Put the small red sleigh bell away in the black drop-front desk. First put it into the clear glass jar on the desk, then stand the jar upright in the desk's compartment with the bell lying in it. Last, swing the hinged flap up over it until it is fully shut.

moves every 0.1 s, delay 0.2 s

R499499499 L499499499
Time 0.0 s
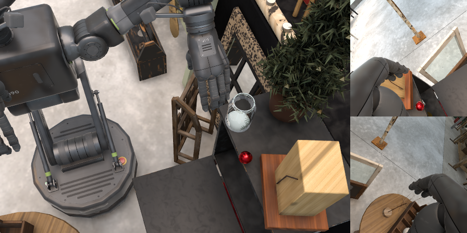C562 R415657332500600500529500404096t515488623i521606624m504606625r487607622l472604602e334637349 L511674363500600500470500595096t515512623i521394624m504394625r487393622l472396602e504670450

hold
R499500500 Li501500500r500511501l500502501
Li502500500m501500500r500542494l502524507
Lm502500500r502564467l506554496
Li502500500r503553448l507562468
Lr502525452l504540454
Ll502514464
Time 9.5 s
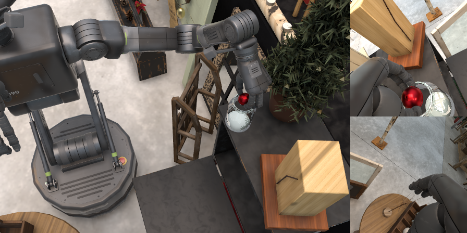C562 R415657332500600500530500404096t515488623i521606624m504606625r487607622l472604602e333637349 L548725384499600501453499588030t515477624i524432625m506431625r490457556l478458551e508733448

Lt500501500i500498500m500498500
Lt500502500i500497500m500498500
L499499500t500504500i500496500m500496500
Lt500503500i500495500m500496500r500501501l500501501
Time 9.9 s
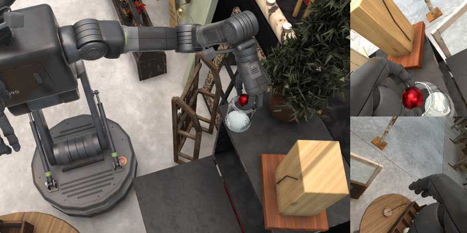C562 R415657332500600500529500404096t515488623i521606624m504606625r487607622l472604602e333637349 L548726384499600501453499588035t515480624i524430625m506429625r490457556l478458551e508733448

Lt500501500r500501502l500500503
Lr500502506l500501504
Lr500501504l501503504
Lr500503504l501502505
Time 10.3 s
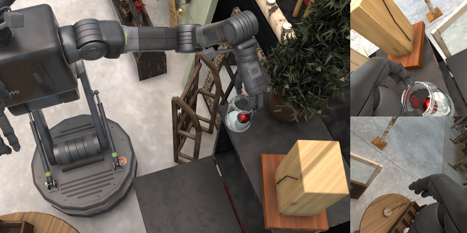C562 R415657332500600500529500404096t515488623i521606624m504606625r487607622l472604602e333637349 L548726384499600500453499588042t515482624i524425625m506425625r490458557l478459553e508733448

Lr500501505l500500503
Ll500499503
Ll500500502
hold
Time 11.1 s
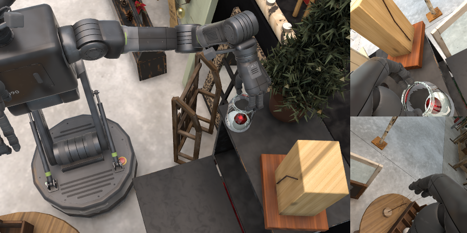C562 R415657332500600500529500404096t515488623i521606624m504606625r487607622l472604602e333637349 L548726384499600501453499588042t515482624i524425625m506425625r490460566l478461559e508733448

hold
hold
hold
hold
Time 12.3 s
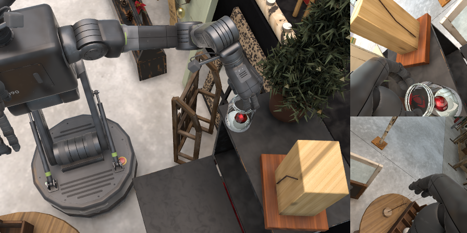C562 R415657332500600500529500404096t515488623i521606624m504606625r487607622l472604602e333637349 L545723383523596515447499585042t515482624i524425625m506425625r490460566l478461559e509729449

L496500497504498494500
hold
hold
hold
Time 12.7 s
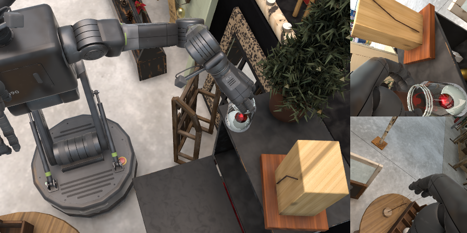C562 R415657332500600500529500404096t515488623i521606624m504606625r487607622l472604602e334637349 L544723382535591524443500582042t515482624i524425625m506425625r490460566l478461559e510727450

hold
hold
hold
hold
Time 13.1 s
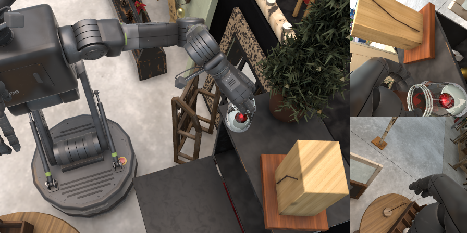C562 R415657332500600500530500404096t515488623i521606624m504606625r487607622l472604602e333637349 L544723382535591524443500582042t515482624i524425625m506425625r490460566l478461559e510727450

Lt500502500i500497501m500499500
Lt500510501i499487502m500492501r500502507l501500502
Lt500521501i498481502m499482502r499495533l502503519
Lt500526499i497475498m498477501r496468553l498483543
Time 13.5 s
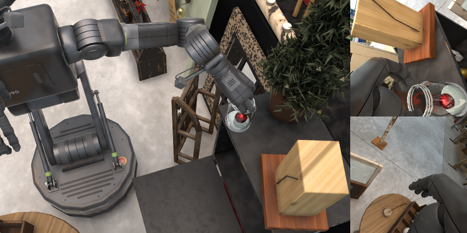C562 R415657332500600500530500404096t515488623i521606624m504606625r487607622l472604602e333637349 L544723382535591524443500582044t515483624i524423626m506424625r490460566l478461560e510727450

Lt500521498i498484498m498477499r498440547l493448544
Li499488497r499443524l491439526
Ll495453503
Lr500485498l499477493
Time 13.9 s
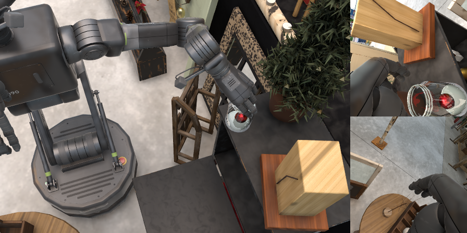C562 R415657332500600500529500404096t515488623i521606624m504606625r487607622l472604602e333637349 L544723382535591524443500582096t515509624i521397625m505399626r488421623l475432608e510727450

Lt500501500r500491499l500490495
hold
Ll500498499
Lr500499500
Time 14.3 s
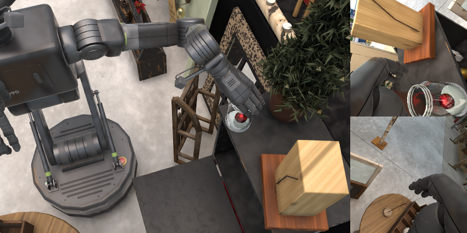C562 R415657332500600500529500404096t515488623i521606624m504606625r487607622l472604602e333637349 L544723382535591524443500582096t515512623i521394624m504394625r488395622l472397603e510727450

L499501500500500499500
L499505500501500498500
L500513501503500496500
L501521501505500493500
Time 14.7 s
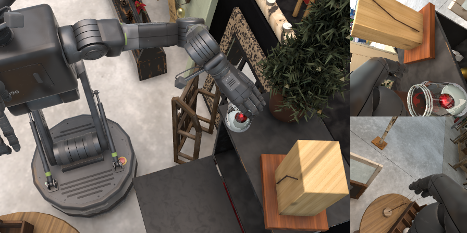C562 R415657332500600500529500404096t515488623i521606624m504606625r487607622l472604602e333637349 L544724382535590524443501582096t515512623i521394624m504394625r488393622l472395602e509728450

L501525502506500492500
L502525502506500492500
L503523502505500493500
L503521503504500494500e492509510
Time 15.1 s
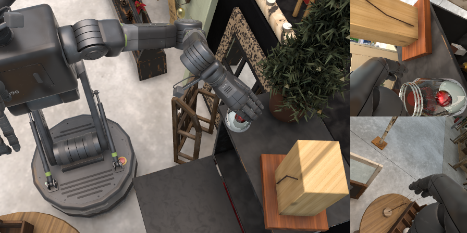C562 R415657332500600500529500404096t515488623i521606624m504606625r487607622l472604602e333637349 L545732383544585530443500582096t515512623i521394624m504394625r488393622l472396602e506734453

L503516503503500496500
L502511502502500497500
L501505500
hold
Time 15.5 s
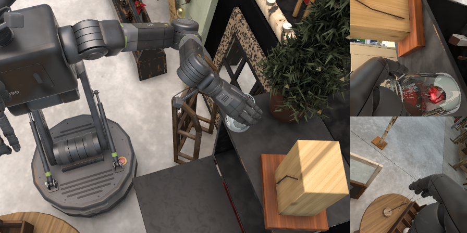C562 R415657332500600500529500404096t515488623i521606624m504606625r487607622l472604602e334637349 L547740384550580534443500582096t515512623i521394624m504394625r488393622l472396602e504737456

L499499500
L499499500t500499501i500505502m500501500r500502500l500501501
Lt500496501i500509501m500505500r500505500l500503502
hold
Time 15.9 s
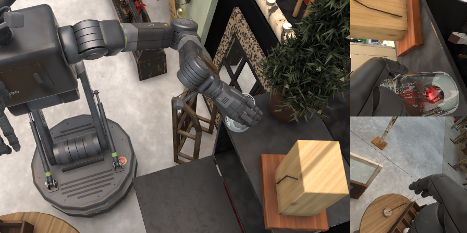C562 R415657332500600500530500404096t515488623i521606624m504606625r487607622l472604602e334637349 L547741384550579534443500582096t515512623i521394624m504394625r488393622l472396602e504737456

Lt500494501m500505500r500504500
Lt500494501i500499500m500505500r500504500l501503502
Lm500505500r500504500l501504502
Lm500505500r500504500
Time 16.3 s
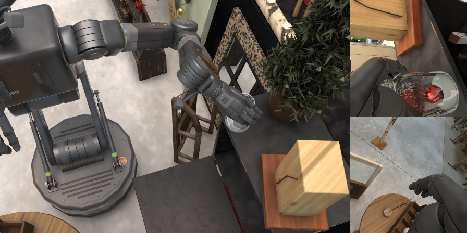C562 R415657332500600500529500404096t515488623i521606624m504606625r487607622l472604602e334637349 L547741384550579534443500582091t515507624i521402625m504400625r488399622l472399604e504737456

Lm500505500r500504500l500502501
Lm500505500r500505500l500503502
Lt500501499m499500500r500505500l500504502
Lt500496501i499505501m500502500l500504502
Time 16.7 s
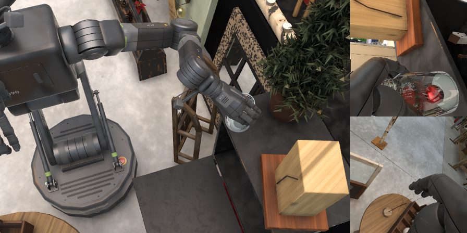C562 R415657332500600500529500404096t515488623i521606624m504606625r487607622l472604602e334637349 L547741384551579534443500582085t515503626i521401625m504405625r488404622l472402606e504737456

Lt500482503i499512502m500505500
Lt501469502i499518502m500509500
hold
Lt501475500i500516501m500509500r500501500l500501500
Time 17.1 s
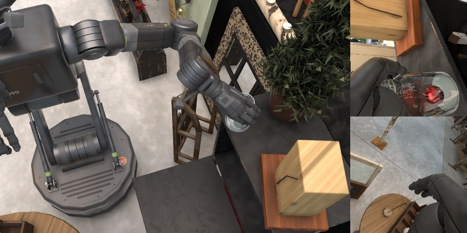C562 R415657332500600500529500404096t515488623i521606624m504606625r487607622l472604602e334637349 L547741384550579534443500582076t515497627i521405626m504407625r488408622l472407608e504737456

Lm500509499
Li500517500m500510499
hold
hold
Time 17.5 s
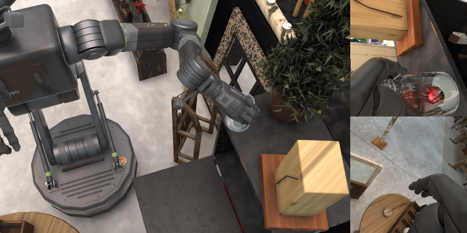C562 R415657332500600500529500404096t515488623i521606624m504606625r487607622l472604602e334637349 L547741384550579534443500582074t515495627i521405626m504407625r488408622l472408608e504737456

hold
L499492499
L497486498500502500500
L489482494500507500500
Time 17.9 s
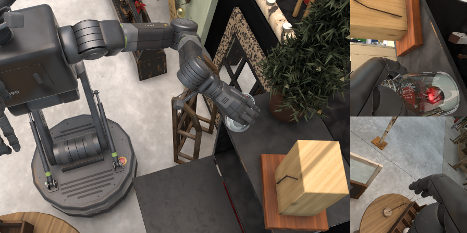C562 R415657332500600500529500404096t515488623i521606624m504606625r487607622l472604602e334637349 L547741384550579535443500582074t515495627i521405626m504408625r488408622l472408608e504737456

L479482489500512499500
L472487485500515499500t499476499i499516501m500508499
L469495483501518500500
L468500483501519500500
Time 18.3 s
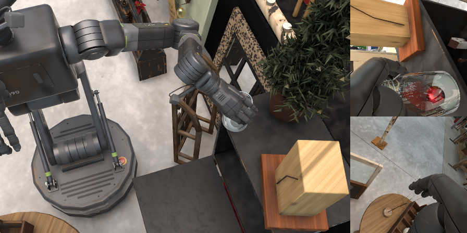C562 R415657332500600500530500404096t515488623i521606624m504606625r487607622l472604602e333637349 L542735381555579528453500588074t516495627i521405626m504408625r488408622l472408608e505736455

L468503482500519500500t499475499i500518501m500510500r500502500l500501501
L469511482500519500500
L472520482500518501500
L479534484500514501500e486516511
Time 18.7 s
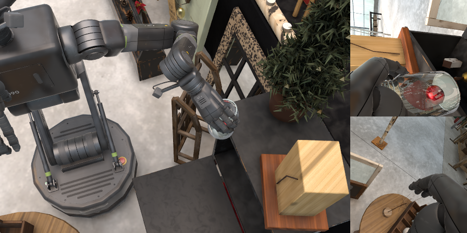C562 R415657332500600500529500404096t515488623i521606624m504606625r487607622l472604602e334637349 L529736374560579513479500598073t516496627i521406626m504408625r488409622l472408608e503739455

L487547487500509500500
L495553491t499474498r500504500
L500554493
L502554494
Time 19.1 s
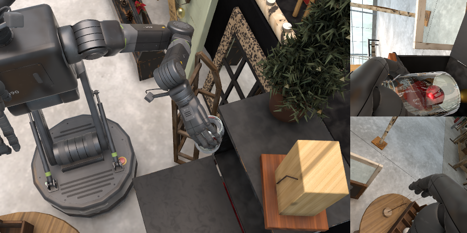C562 R415657332500600500530500404096t515488623i521606624m504606625r487607622l472604602e334637349 L522752367562579503496499600073t515496626i521406626m504409625r488410622l472409609e497746460

L502554494
L503554494500498500500t499472498m500509499r500503500l500501500
L505553494500496500500
L507553494500494500500
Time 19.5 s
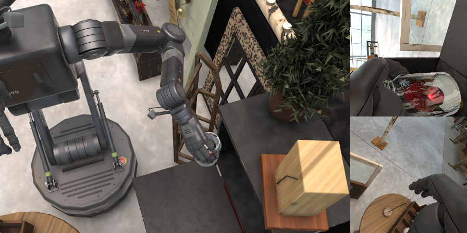C562 R415657332500600500529500404096t515488623i521606624m504606625r487607622l472604602e334637349 L523776365562579503496499600073t515497626i521407626m504409626r488411622l472409609e489754462

L510553494499493500500
L514552494499490500500
L517550495500487500500
L518545496500485500500
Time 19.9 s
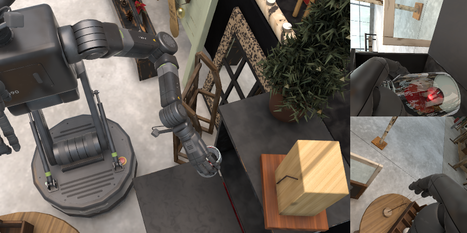C562 R415657332500600500529500404096t515488623i521606624m504606625r487607622l472604602e334637349 L527799363561579509487499599073t515497626i521407626m504409625r488411622l472410609e481765458

L517539497500486499500
L514527498500489499500
L509516498500493500500
L505505499499496500500
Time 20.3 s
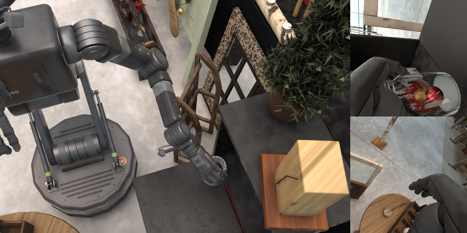C562 R415657332500600500529500404096t515488623i521606624m504606625r487607622l472604602e334637349 L533817362558579521468499595073t515497626i521407626m504409625r488411622l472410609e474775448

hold
hold
hold
hold
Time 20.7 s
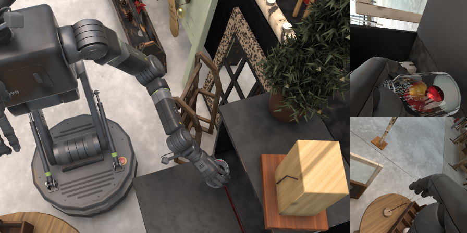C562 R415657332500600500529500404096t515488623i521606624m504606625r487607622l472604602e334636349 L535820361557579523463500593073t515497626i521407626m504409625r488411622l472410609e473776446

hold
hold
hold
hold
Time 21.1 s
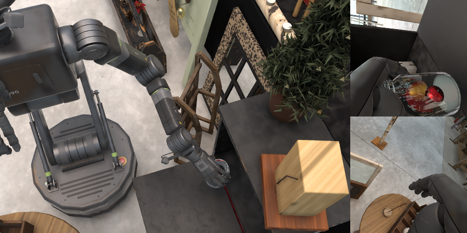C562 R415657332500600500529500404096t515488623i521606624m504606625r487607622l472604602e334637349 L535820361557579523463500593073t515497626i521407626m504409625r488411622l472410609e473776446

L503499501500498500500
L509500501500496500500
L518503501500492499500
L526505502500488499500t500471498i499516500
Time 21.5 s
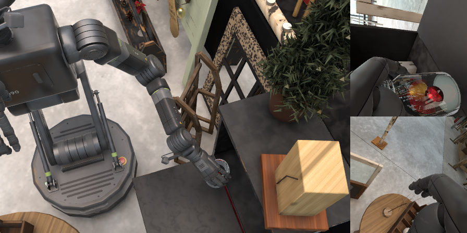C562 R415657332500600500529500404096t515488623i521606624m504606625r487607622l472604602e334637349 L537821362557579524462500592073t515497626i521407626m504409625r488411622l472410609e473776445

L532507503500484500500
L536508503500483500500
L536508502500483499500
L533509502500484499500
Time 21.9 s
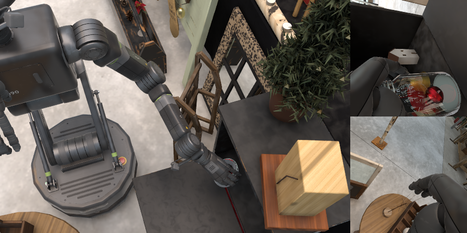C562 R415657332500600500529500404096t515488623i521606624m504606625r487607622l472604602e334636349 L548824363551579534445500584073t515497626i521407626m504409625r488411622l472410609e474777434

L523510502500489499500
L514512501500493499500
L507514501
L502514500500499500500
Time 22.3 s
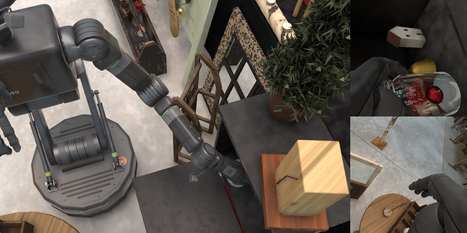C562 R416657332500600500529500404096t515488623i521606624m504606625r487607622l472604602e334637349 L560829364544579543430500571073t515497626i521407626m504409625r488411622l472410609e476777422

L499511500
L499507500t500478500i500512501m500506500
L499503500t500493501i500504501m500502500r500501500
Lt500501500i500499500m500499500r500499500
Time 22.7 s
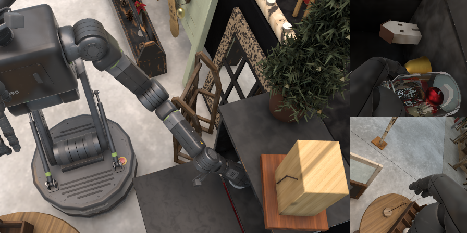C562 R415657332500600500529500404096t515488623i521606624m504606625r487607622l472604602e334637349 L561835364543579544429500570073t515497626i521407626m504409625r488411622l472410609e476776420

Lt500501500i500499500r500498500l500498500
Lt499501500i500498500m500498500r500497500l501500500
Lt499501500i500498500m500497500r500497500l500498500
Lt499505499i500494500m500492500r500493500l500494498
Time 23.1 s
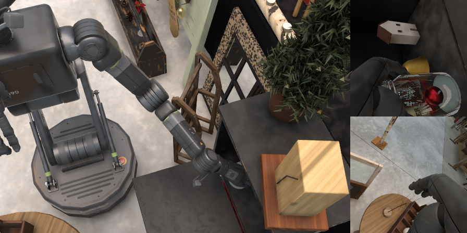C562 R415657332500600500529500404096t515488623i521606624m504606625r487607622l472604602e334637349 L561836364543579544429500570077t516500626i521406626m504408625r488410622l472409608e476777419

Lt500510498i500493500m500486500r500489500l500489495
Lt500510498i500493499r500490500l500488494
Li500495498r500492500
Lt500503499r500494500
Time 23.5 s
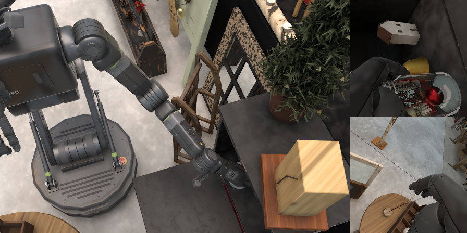C562 R415657332500600500529500404096t515488623i521606624m504606625r487607622l472604602e334637349 L561836364543579544429500570094t515507624i521398626m504398626r487401622l473402606e476776419

hold
hold
hold
hold
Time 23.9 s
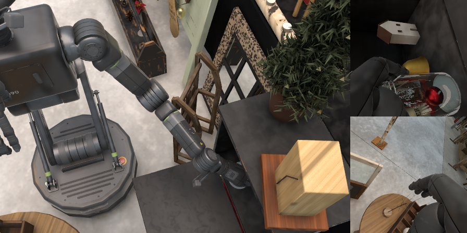C562 R415657332500600500529500404096t515488623i521606624m504606625r487607622l472604602e334637349 L561836364543579544429500570096t515512623i521399626m504394625r487393622l472395602e476776419

hold
hold
hold
hold
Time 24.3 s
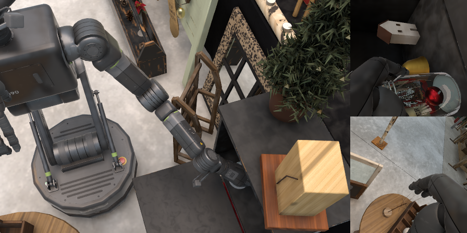C562 R415657332500600500529500404096t515488623i521606624m504606625r487607622l472604602e334637349 L561836364543579544429500570096t515512623i521399626m504394625r487393622l472395602e476776419

hold
hold
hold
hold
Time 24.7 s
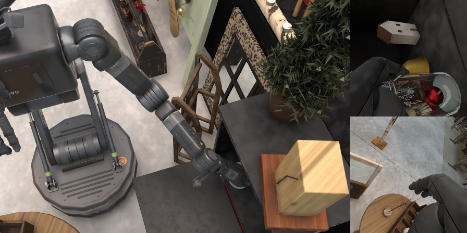C562 R415657332500600500529500404096t515488623i521606624m504606625r487607622l472604602e334637349 L561836364543579544429500570096t515512623i521399626m504394625r487393622l472395602e476776419

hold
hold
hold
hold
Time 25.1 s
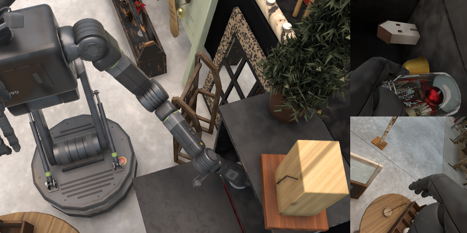C562 R415657332500600500529500404096t515488623i521606624m504606625r487607622l472604602e334637349 L561836364543579544429500570096t515512623i521399626m504394625r487393622l472395602e476776419

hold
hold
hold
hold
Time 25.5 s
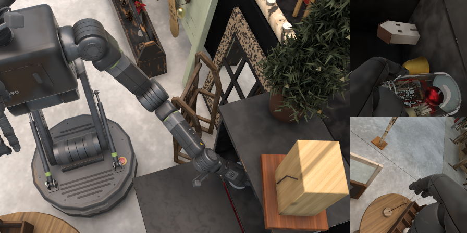C562 R415657332500600500529500404096t515488623i521606624m504606625r487607622l472604602e334637349 L561836364543579544429500570096t515512623i521399626m504394625r487393622l472395602e476777419

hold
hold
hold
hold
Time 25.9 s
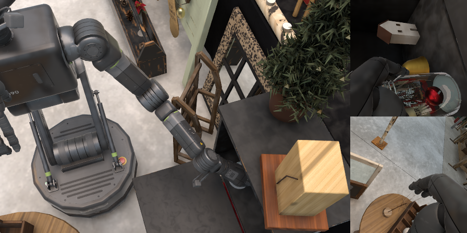C562 R415657332500600500529500404096t515488623i521606624m504606625r487607622l472604602e334637349 L561836364543579544429500570096t515512623i521399626m504394625r487393622l472395602e476777419

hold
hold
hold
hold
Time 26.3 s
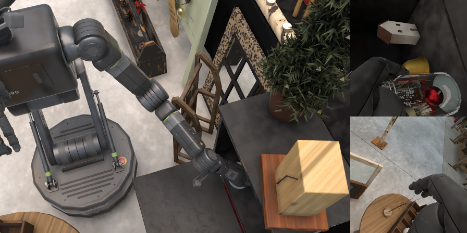C562 R415657332500600500529500404096t515488623i521606624m504606625r487607622l472604602e334637349 L561836364543579544429500570096t515512623i521399626m504394625r487393622l472395602e476777419

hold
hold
L496493497
L493486494
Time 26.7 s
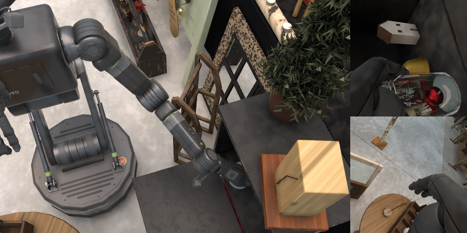C562 R415657332500600500529500404096t515488623i521606624m504606625r487607622l472604602e334637349 L561836364543579544429500570096t515512623i521399626m504394625r487393622l472395602e476777419

L487477488
L482470483
L475467481502502500500
L469470482504504499500
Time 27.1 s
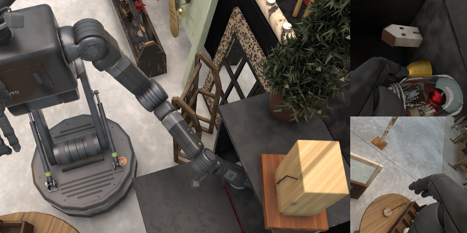C562 R415657332500600500529500404096t515488623i521606624m504606625r487607622l472604602e334637349 L557829361543579544429500570096t515512623i521399626m504394625r487393622l472395602e474777420

L460482486508508499500
L453493490511511499500
L451500494513513498500e488506512
L451504495514514498500
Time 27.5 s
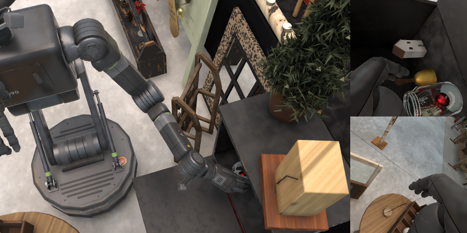C562 R415657332500600500529500404096t515488623i521606624m504606625r487607622l472604602e334637349 L544819354548575546435495576096t515512623i521399626m504393625r487393622l472395602e470780421

L453505497514514498500
L454505497514514499500
L455505497514514499500
L456505497513513498500
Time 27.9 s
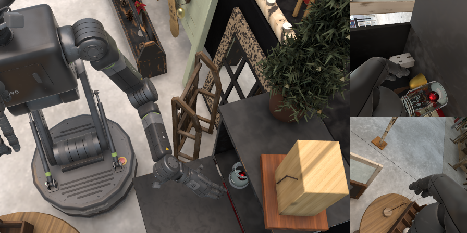C562 R415657332500600500529500404096t515488623i521606624m504606625r487607622l472604602e334636349 L524821353560563549451481585096t515512623i521399626m504393625r487393622l472395602e465782426

L456506497513513498500
L455506497514514498500
L456505498514514499500
L455505498514514499500
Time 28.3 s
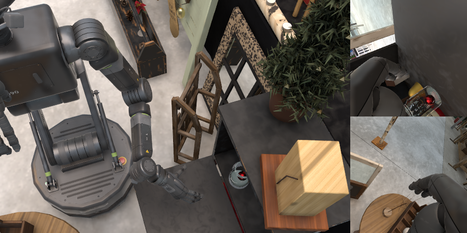C562 R415657332500600500530500404096t515488623i521606624m504606625r487607622l472604602e334636349 L506823352571552547467466588096t515512623i521399626m504393625r487393622l472395602e460784427

L456505497513514498500
L456505497513514498500
L455505498514513498500
L455505498514513499500
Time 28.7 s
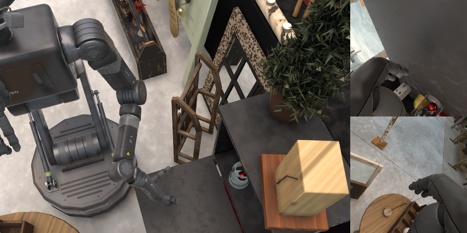C562 R415657332500600500529500404096t515488623i521606624m504606625r487607622l472604602e334636349 L488825351582541540484449585096t515512623i521399626m504393625r487393622l472395602e454786427

L454505498514514499500e487503492
L455505498513514498500
L455508498513514498500
L459513498513513499500
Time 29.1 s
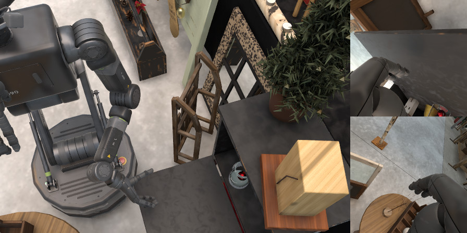C562 R415657332500600500529500404096t515488623i521606624m504606625r487607622l472604602e334636349 L470827350590532530499433575096t515512623i521399626m504393625r487393622l472395602e448787424

L466522499514514499500
L475531500514514498500
L487542501513513498500
L499547501512512499500
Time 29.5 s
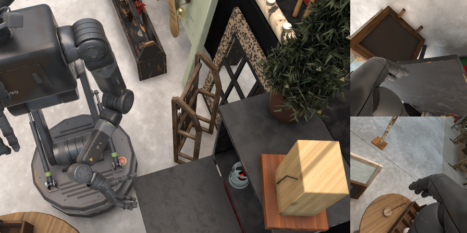C562 R415657332500600500529500404096t515488623i521606624m504606625r487607622l472604602e334636349 L454834349595525517510420559096t515512623i521399626m504393625r487393622l472395602e442788421

L514540502509509500500
L525527502506506500500
L533515502
L535506503500501501500
